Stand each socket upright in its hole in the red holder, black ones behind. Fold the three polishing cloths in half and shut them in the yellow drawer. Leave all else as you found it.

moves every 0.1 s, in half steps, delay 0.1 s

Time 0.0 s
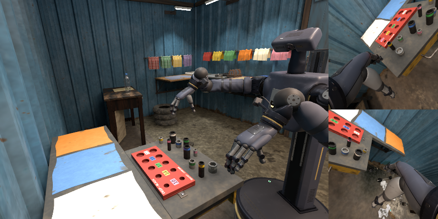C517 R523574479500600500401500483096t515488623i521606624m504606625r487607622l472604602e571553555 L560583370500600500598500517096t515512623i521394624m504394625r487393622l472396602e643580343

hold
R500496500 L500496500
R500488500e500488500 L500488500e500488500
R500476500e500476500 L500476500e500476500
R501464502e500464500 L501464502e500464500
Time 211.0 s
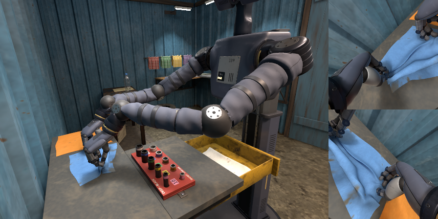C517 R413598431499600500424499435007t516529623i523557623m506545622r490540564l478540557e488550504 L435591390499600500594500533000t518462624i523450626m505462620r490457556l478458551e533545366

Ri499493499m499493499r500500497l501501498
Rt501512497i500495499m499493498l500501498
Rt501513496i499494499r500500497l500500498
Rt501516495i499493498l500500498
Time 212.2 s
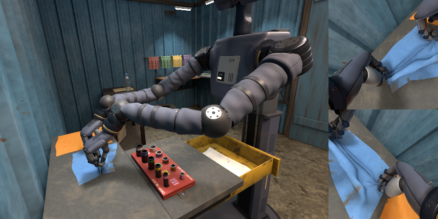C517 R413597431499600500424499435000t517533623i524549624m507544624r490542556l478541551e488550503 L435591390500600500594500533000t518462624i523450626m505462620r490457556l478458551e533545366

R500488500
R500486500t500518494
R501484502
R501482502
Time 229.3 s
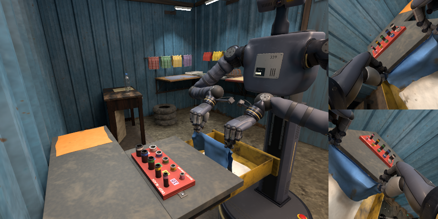C517 R537587446476596486427473437000t517533623i523548624m507544624r490543556l478541551e551562547 L560587406476596487591527531000t516460623i523450626m505462620r490457556l478458551e651562363

hold
hold
hold
hold
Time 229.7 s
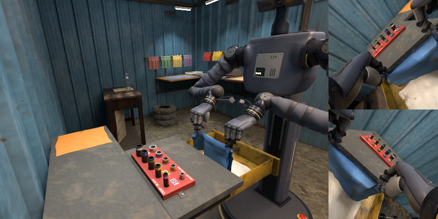C517 R537587446476596486427473437000t517533623i523548624m507544624r490543556l478541551e551562547 L561587406477596487591526531000t516460623i523450626m505462620r490457556l478458551e651562363

hold
hold
hold
hold
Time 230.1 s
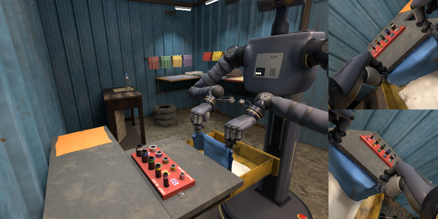C517 R537587446476596486427473437000t517533623i523548624m507544624r490543556l478541551e551562547 L561587406477596487591526531000t516460623i523450626m505462620r490457556l478458551e651562363

hold
hold
hold
hold
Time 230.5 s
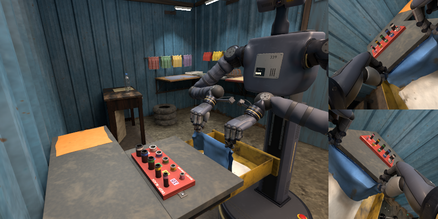C517 R537587446476596486427473437000t517533623i523548624m507544624r490543556l478541551e551562547 L561587406477596487591526531000t516460623i523450626m505462620r490457556l478458551e651562363

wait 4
R497500499 L497500499
R492502496e493494498 L492502496
R485504492 L487506492502500499500e492494494
R480508490 L481508487e492492494
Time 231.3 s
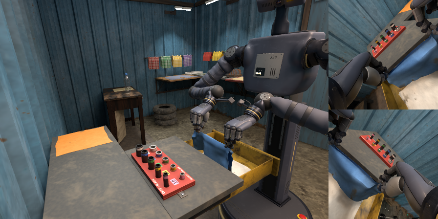C517 R537587446476596486427473437000t517533623i523548624m507544624r490543556l478541551e550561546 L560588406477596487591526531000t516460623i523450626m505462620r490457556l478458551e651562363

R474510486499500498500 L474508486e491494497
R471512484 L471510484
R474512486 L474514486
R479514488500500500500 L479516488
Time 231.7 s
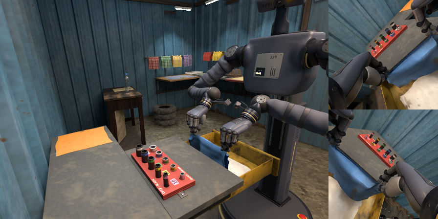C517 R531589443477596487426474437000t517533623i523548624m507544624r490543556l478541551e549561545 L555590403477597488592525531000t516460623i523450626m505462620r490457556l478458551e649560363

R487518492 L487518494
R497522497 L495520497
R505522503 L503520503
R508520506 L510520505
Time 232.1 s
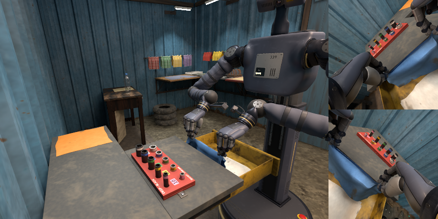C517 R528593441477596487426474437000t517533623i523548624m507544624r490543556l478541551e549562544 L552594401477597488592525531000t516460623i523450626m505462620r490457556l478458551e648561363

R513516508 L515518508
R518514511 L518514511
R521512512 L519512513
R521512512 L521512512
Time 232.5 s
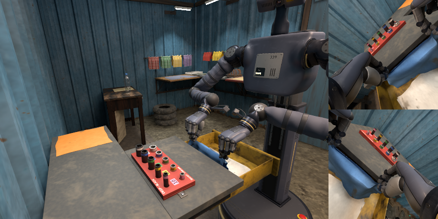C517 R531597443477596487426474438000t517533623i523548624m507544624r490543556l478541551e551563545 L554597403477597488591526531000t516460623i523450626m505462620r490457556l478458551e651563364

R523510511 L523510513
R526512514 L526510514
R529512516e506502513 L529512516e515502499
R529510518 L529512516
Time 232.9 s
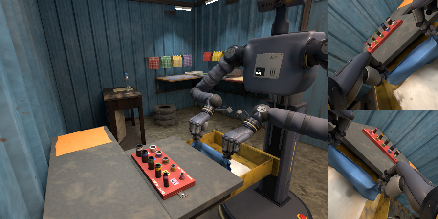C517 R536599445477596487426474438000t517533623i523548624m507544624r490543556l478541551e554564548 L559600405477597488591526531000t516460623i523450626m505462620r490457556l478458551e654564365

R527510516 L529512516
R527514516502500499500 L529514516
R529516516 L527514516
R529518516 L527518516
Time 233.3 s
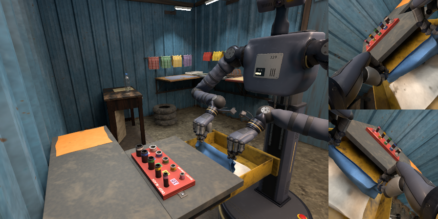C517 R542602449477597487426474437000t517533623i523548624m507544624r490543556l478541551e556565551 L565602409477597488591526531000t516460623i523450626m505462620r490457556l478458551e658565366

R529520516 L527520516
R527520516 L529520516
R526520514 L528520514
R526520514 L526520514
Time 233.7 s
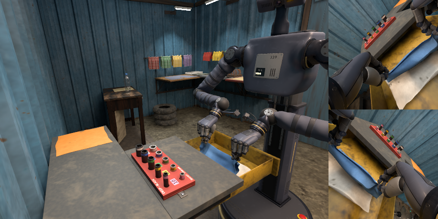C517 R548606452477597487426474437000t517533623i523548624m507544624r490543556l478541551e560566554 L571606412477597488591526531000t516460623i523450626m505462620r490457556l478458551e662567368

R523520513 L524520515
R522522514 L522520514501500497500
R521522512501500497500 L521522512e509500503
R521522512 L520522510
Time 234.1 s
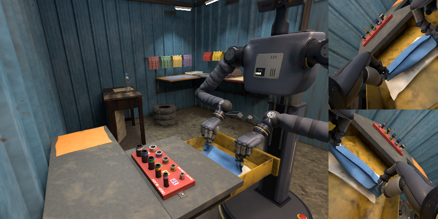C517 R553610455477597487426474437000t517533623i523548624m507544624r490543556l478541551e564568556 L576611415478597488592525531000t516460623i523450626m505462620r490457556l478458551e666569370

R518520511e506500506 L518522511
R518520511 L516520509
R513516508 L513516508
R513514506 L513514506
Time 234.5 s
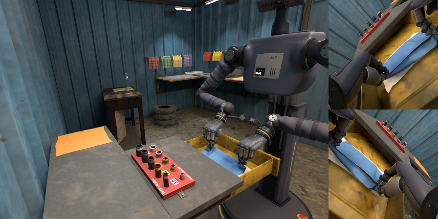C517 R557615457478597488426475437000t517533623i523548624m507544624r490543556l478541551e566568558 L580615417478597488592525531000t516460623i523450626m505462620r490457556l478458551e668569371

R510512505 L510512505502500499500
R508508504 L508508504
R503504503
hold
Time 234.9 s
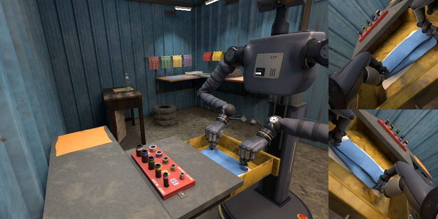C517 R559617459478597488426476437000t517533623i523548624m507544624r490543556l478541551e568568559 L583618419478597489592524532000t516460623i523450626m505462620r490457556l478458551e670570371

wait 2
L500500500
R502500499501500497500
R505500503504500494500
R510500505506500492500
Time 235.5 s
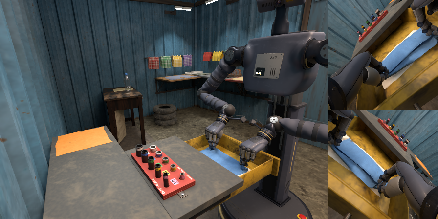C517 R559618459480597488426477437000t517534623i523548624m507544624r490543556l478541551e568568559 L583618419478597489592524532000t516460623i523450626m505462620r490457556l478458551e670570372

R513500506505500490500
R513502506505500490500
R512502504508500491500
R508500504506500492500
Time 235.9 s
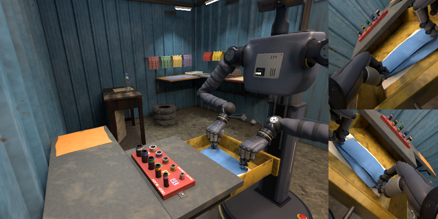C517 R562618460486599492424485436000t517534623i523548624m507544624r490543556l478541551e567568559 L583618419478597489592524532000t516460623i523450626m505462620r490457556l478458551e670570372

hold
R500500500
hold
hold
hold
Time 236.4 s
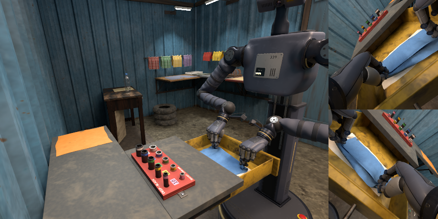C517 R563618461489599494424488436000t517534623i523548624m507544624r490543556l478541551e567568558 L583618419478597489592524532000t516460623i523450626m505462620r490457556l478458551e670570372

R500498500499500503500 L500498500
R498494501499502503500 L497494499500502500500
R497490499499504503500 L495490497500504500500
R497486497497506505500 L492486496498506501500
R495482497497506505500 L492482496498506501500
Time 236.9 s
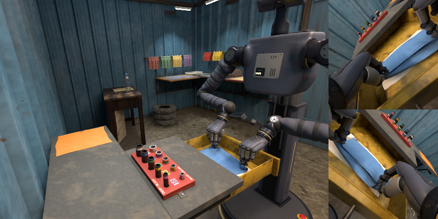C517 R563617460488599494423486437000t517534623i523548624m507544624r490543556l478541551e567569558 L582617419478597489592524530000t516460623i523450626m505462620r490457556l478458551e670569371

R495480497497506505500 L492480496499506498500
R495480497498506507500 L492480494499506498500
R497480497496506508500 L492480494500508500500
R495480497496508508500e497504492 L492482494500508500500
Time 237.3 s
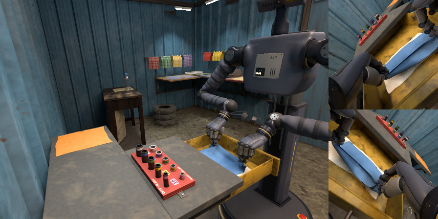C517 R561613460483598492421482441000t517534623i523548624m507544624r490543556l478541551e568570557 L580613418478597489594524526000t516460623i523450626m505462620r490457556l478458551e669568369

R495480497497508505500e497504492 L491482497500508500500
R492480496497506505500 L490480495500506500500
R492480494497506505500 L489480493500506500500
R487476492497504505500 L484478491499504503500
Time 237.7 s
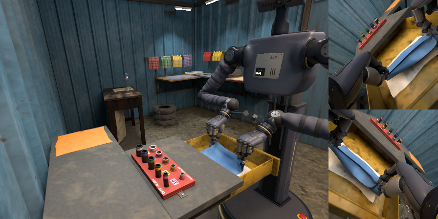C517 R560609459478597491419477446000t517534623i523548624m507544624r490543556l478541551e569571556 L578609417478597491595524521000t516460623i523450626m505462620r490457556l478458551e667565366

R482474489499502504500 L478474486e481488487
R477474487499500504500 L477472487499500503500
R474472486 L474472486499500503500
R474472486499500503500 L474472486499500503500
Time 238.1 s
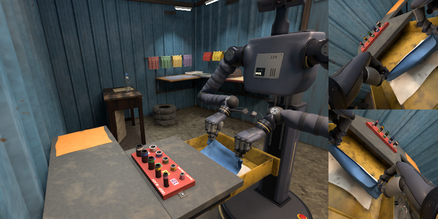C517 R556603457475596490419474447000t517534623i523548624m507544624r490543556l478541551e567571553 L574604414476597490595525519000t516460623i523450626m505462620r490457556l478458551e664563363

R474472486497500503500 L474472486499500504500
R474472486497500505500 L474472486
R473474484 L474474486499500503500
R473478482499498504500e477492487 L473476484497498505500
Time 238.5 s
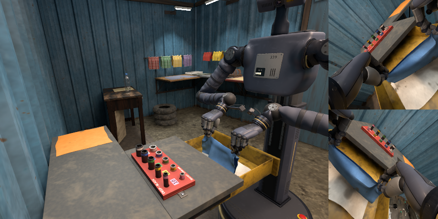C517 R550597454473596489420471448000t517534623i523548624m507544624r490543556l478541551e564571550 L569598411474596490594528519000t516460623i523450626m505462620r490457556l478458551e661561362

R469480483497496505500 L476480485497496505500
R469482483497494505500 L478484486497494505500
R467484484497494505500 L477484487497494505500
R469486483497492505500 L477486487497494505500
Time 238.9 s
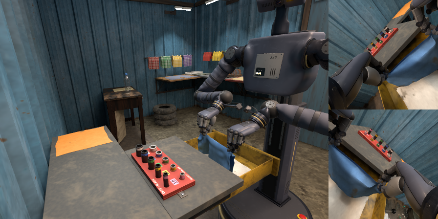C517 R544593450470594487422468446000t517534623i523548624m507544624r490543556l478541551e560569548 L563593408471595487593531521000t516460623i523450626m505462620r490457556l478458551e658561361

R466486482497492505500 L477486487497494505500e481498500
R469488483497494505500 L478490486497494505500
R471492484497496505500 L479492488497494505500
R474498486497494505500 L482498489497494505500
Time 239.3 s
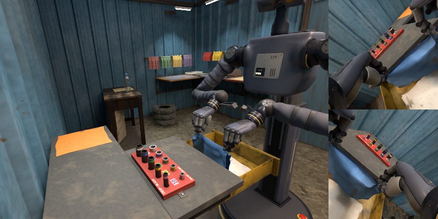C517 R537590446467593484426464443000t517534623i523548624m507544624r490543556l478541551e556566547 L558590405468594484591535524000t516460623i523450626m505462620r490457556l478458551e654561362

R474500486497494505500 L482500489497494505500
R474500486497496505500 L482500489497494505500
R477500487497496503500e487490500 L484500491497496505500
R484500491497496503500 L489500493
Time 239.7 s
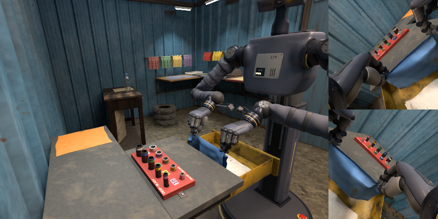C517 R531590443464592481430461441000t517534623i523548624m507544624r490543556l478541551e554565546 L554590402466592481588538527000t516460623i523450626m505462620r490457556l478458551e652562363

R490500495 L494502496499498503500
L497500499
hold
hold
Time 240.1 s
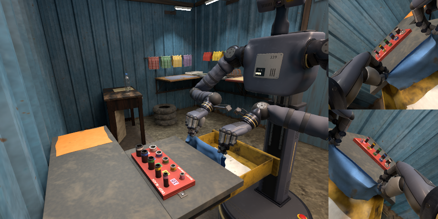C517 R529590441464591480431459440000t517534623i523548624m507544624r490543556l478541551e553564546 L552590401464591480587540528000t516460623i523450626m505462620r490457556l478458551e652562364

L500500500
hold
hold
hold
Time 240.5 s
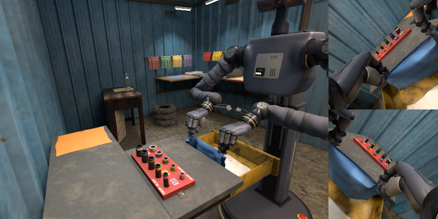C517 R529590441464591480431459440000t517534623i523548624m507544624r490543556l478541551e553564546 L552590401464591480587540528000t516460623i523450626m505462620r490457556l478458551e652562364

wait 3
R500504500 L500504500
R500508500 L500508500
R501514502 L500514500
R501520502 L502518499
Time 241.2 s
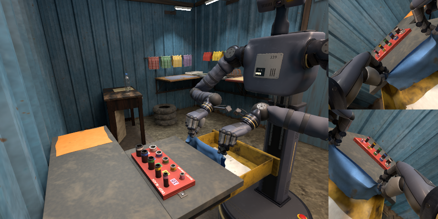C517 R529591441463591480431459440000t517534623i523548624m507544624r490543556l478541551e553564546 L552591401464591480587540528000t516460623i523450626m505462620r490457556l478458551e652563364

R501522502 L503522501
R502522499 L503522501
R504522501 L503522501
R506522504 L505522503e503502501
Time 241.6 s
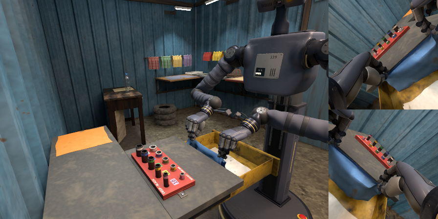C517 R529596441464591479431459440000t517534623i523548624m507544624r490543556l478541551e555565547 L552596401464591480587540528000t516460623i523450626m505462620r490457556l478458551e653564365

R509518508500498500500 L510518505
R513514508 L513512508
R518510509 L516510509
R518506511 L518508511
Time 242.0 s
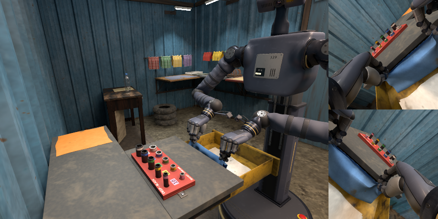C517 R531599443464591479432459439000t517534623i523548624m507544624r490543556l478541551e557566549 L555600403464591480587540528000t516460623i523450626m505462620r490457556l478458551e655565365

R519504513 L521504512
R521502512 L523502513
R523500513e505498509 L523500513
R523500513 L523500513
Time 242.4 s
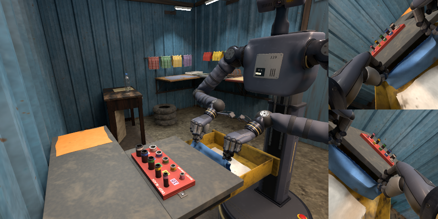C517 R536600445464591479432459440000t517534623i523548624m507544624r490543556l478541551e559567551 L559600405464591480587540528000t516460623i523450626m505462620r490457556l478458551e657566366

R522500514 L521500512
R523500513 L522500514
R521500512 L521500512
R520500510 L520500510
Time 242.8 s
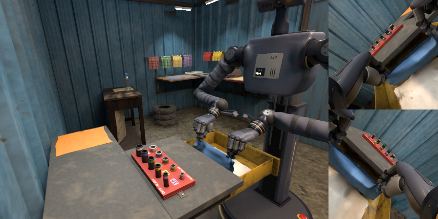C517 R541600448464591479432459440000t517534623i523548624m507544624r490543556l478541551e560567553 L564600408464591480587540528000t516460623i523450626m505462620r490457556l478458551e660567367

R515500508 L515502508
R508500506 L510500505e500498500
Le495496497
R503502501 L501500502
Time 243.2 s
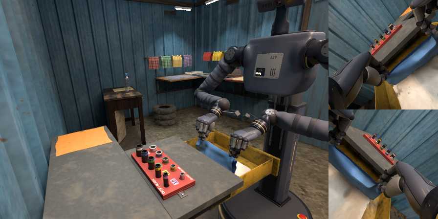C517 R543600450464591479432459440000t517534623i523548624m507544624r490543556l478541551e562567555 L567600409464591480587540528000t516460623i523450626m505462620r490457556l478458551e662567367

hold
hold
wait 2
R503500501 L503500501
R505502503 L505502503501498497500
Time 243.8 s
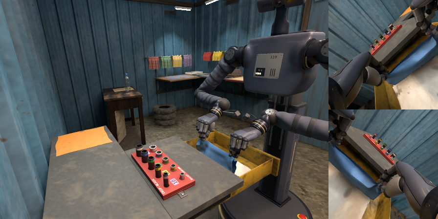C517 R543600450464591479432459440000t517534623i523548624m507544624r490543556l478541551e562567555 L567601410464591480587540528000t516460623i523450626m505462620r490457556l478458551e662567367

R511506507501502497500 L513506506
R516510509 L516510509
R520512510501500497500 L520514510
R521514512501500497500 L520516510501500497500
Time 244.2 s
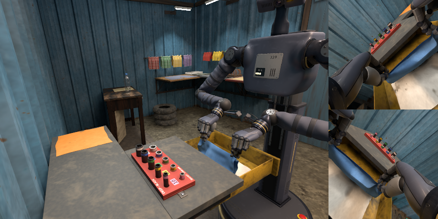C517 R546602451465591480431460440000t517534623i523548624m507544624r490543556l478541551e564568555 L569602411465592480587539529000t516460623i523450626m505462620r490457556l478458551e663568368

R519516513 L521516512
R518518511501500497500 L521518512501500497500
R518522511e506500506 L518522511501500497500
R518522511501500497500 L516522509501500497500
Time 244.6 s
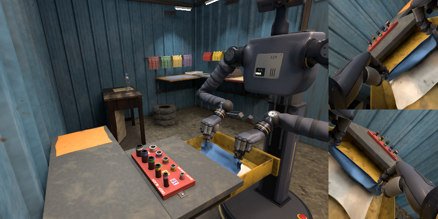C517 R550605454467592481430462439000t517534623i523548624m507544624r490543556l478541551e566569557 L574606414467592481588537530000t516460623i523450626m505462620r490457556l478458551e666569370

R516522509 L516522509
R513522508501500497500 L516522509501500497500
R513524506 L513524508
R511524507501500497500 L511524507501500497500
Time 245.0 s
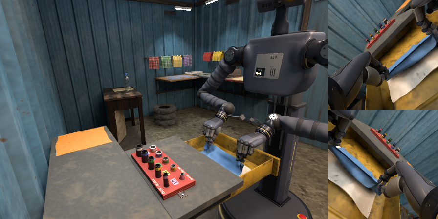C517 R554610456468593481429463439000t517534623i523548624m507544624r490543556l478541551e568569559 L577611415469593482588536530000t516460623i523450626m505462620r490457556l478458551e669570371

R510522505 L510522505e502498499
R508520504 L508520504502500499500e501498497
R505520503502500499500 L504520501502500499500
R505520503501500497500 L505520503501500497500
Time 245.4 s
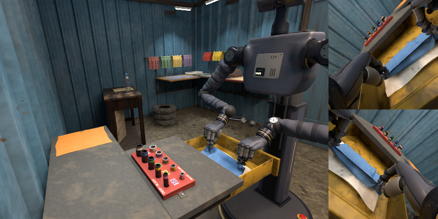C517 R556615457469593482429465439000t517534623i523548624m507544624r490543556l478541551e570569559 L579616417469594483589535530000t516460623i523450626m505462620r490457556l478458551e669570371

R505514503 L503514501
R503510501 L503510501
hold
R500502500
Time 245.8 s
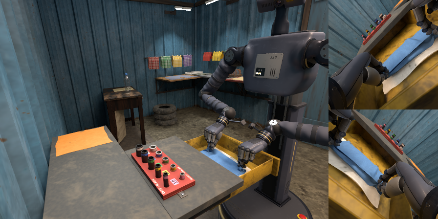C517 R556618457470594482429466439000t517534623i523548624m507544624r490543556l478541551e571570559 L580618417470594483589534530000t516460623i523450626m505462620r490457556l478458551e670570372

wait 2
Rt500516495i498495498m498495496r500499501 Lt501486494i497511495m500499500r500501501l500500501
Rt499508498i500504500m499504499r500498504l501499503 Lt500496498i500499500m501489503r500502504l501501503
Rt498498500i501514501m500516501r500498507l501498507 Lt499508501i500490500m501481504r500502507l501502507
Rt498493501i500514501m501519501r500498508 Lt499513502i500487500m501479504r500502508l500501505
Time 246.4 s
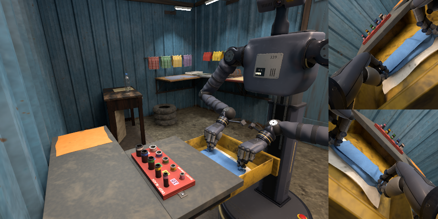C517 R556618457470594482429466439000t517535623i523550625m506546624r490542557l478541552e571570559 L580618417470594483589534530000t516459622i524448626m505460621r490458557l478459552e670570372

Ri500514501m500518501l500499503 Lt498516503i500485500m501484503l500501503
Ri500506500m500508500r500499503l500500502 Lt499508501i500492499m500488501r500501503l500500502
Rr500500502l500500502 Li500498499m500493501r500500502
Ll500500502
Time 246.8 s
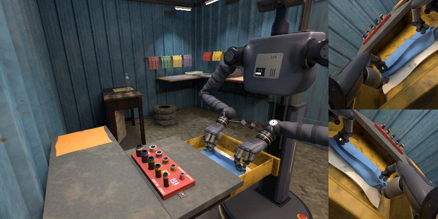C517 R556618457470594482429466439022t515529624i523565625m506566625r490540565l479539558e571570559 L580618417470594483589534530021t515472625i524433626m506439624r490460565l478460557e670570372

Li500501500
hold
hold
R500498500501500497500 L500500500501500497500t500499500
R501496502503500497500 L501498502503500497500
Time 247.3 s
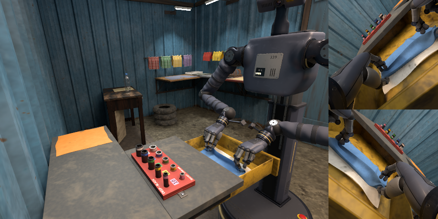C517 R556618457470594483429466439022t515528624i524565625m506566625r490540566l479539559e571570559 L580618417470594483589534530023t515472624i524434625m506435625r490460566l478460559e670570372

R501496502503500497500 L501496502503500497500
R503496501503500495500 L503496501503500495500
R503496501504500494500 L502494499503500495500
R502496499504500494500 L502494499504500494500
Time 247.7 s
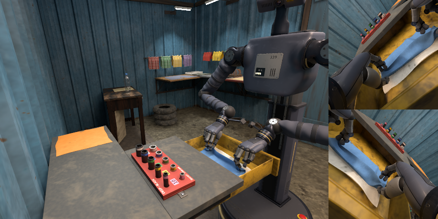C517 R557617457473595485427470438022t515528624i524565625m506566625r490540566l479539559e570570559 L580618417474595485590530531022t515471624i524434625m506435625r490460566l478460559e670570372

R502496499503500495500 L500496500504500494500
R500494500503500495500 L501496502503500495500
R501494502503500495500 L501496502503500495500
R501496502503500495500 L501496502503500495500
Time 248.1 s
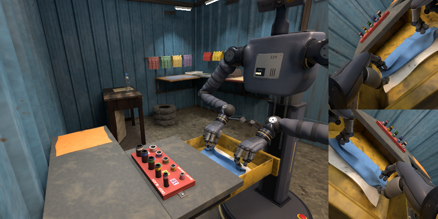C517 R557616457477596487426474438022t515528624i524565625m506566625r490540566l479539559e569570559 L581617417477597487591526532022t515471624i524435625m506435625r490460566l478460559e669570371

R500496500504500494500 L500496500502500493500
R500494500504500494500 L500494500504500492500
R499486498504500492500e485494494 L499486498504500494500
R496478499504500492500e480492492 L497478497504500494500
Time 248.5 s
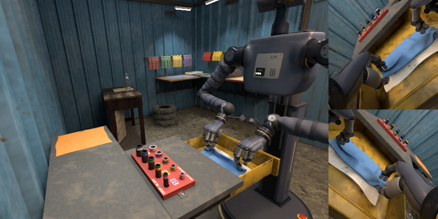C517 R557615458481598489425479437022t515528624i524565625m506566625r490540566l479539559e568569558 L581616418482598490592520532022t515471624i524435625m506435625r490460566l478460559e668569371

R492466496506500492500e477492489 L492466496506500492500
R489456493507500489500t500496500i500505500m500504500e473492484 L487456494506500487500t500505500i500496500m500496500
R486452490506500487500t500487500i500513500m500513500 L485452492506500487500t500513500i500487500m500487500
R482452489507500489500t500487500i500514500m500514500 L484452491507500489500t500514500i500486500m500486500
